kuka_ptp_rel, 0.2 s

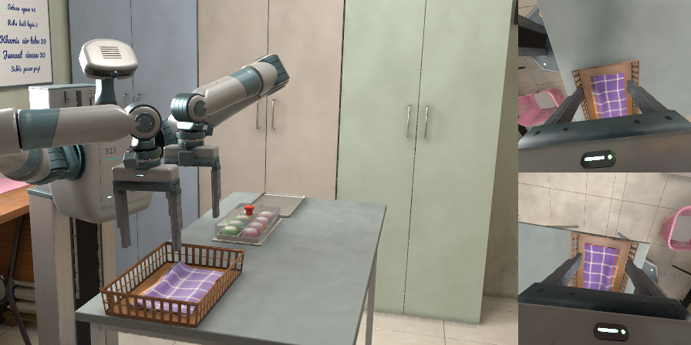R joints 119 56 -105 113 -72 90 -54, 535 -312 162, 3 4 -100, -94 -33 -4, 105. L joints 121 7 -100 109 -65 76 26, 450 -76 162, 5 -1 -100, 94 33 4, 105. Torso joints 557. Base. Camera 1380 -1154 569, -55 81 -21, 82 57 2

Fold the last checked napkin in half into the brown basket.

R: PTP_REL {A1 1.50, A2 -0.89, A3 -0.46, A4 -3.37, A5 1.49, A6 2.14, A7 -2.40}
R: GRIP(121.0)
L: PTP_REL {A1 0.92, A2 1.97, A3 0.96, A4 -0.15, A5 1.88, A6 1.50, A7 -1.78}
L: GRIP(121.4)
